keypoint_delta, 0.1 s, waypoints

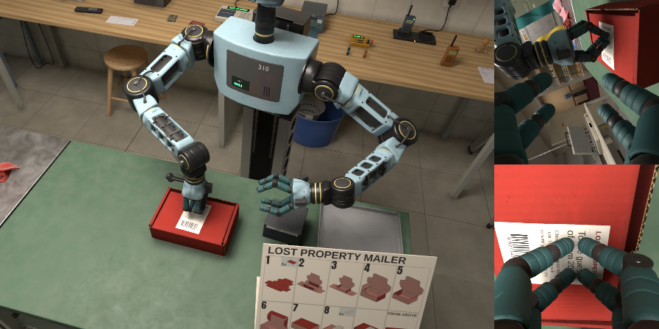R -115 975 700, -2 100 -6, 25 6 97, 3, tips 18 -10 130, 19 9 130, -19 8 130, -19 -9 130. L 88 856 664, -97 23 10, 19 93 -31, 47, tips 18 32 131, 19 -31 131, -19 -31 131, -19 31 131. Base. Camera 1882, 3 74 67, 100 -5 0

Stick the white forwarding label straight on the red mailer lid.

R497503488499501490510499534t500488501i500515501m500516502r500487501 L530487521510521499498515501t500500500i500498500m500498500r500502500 B500500500
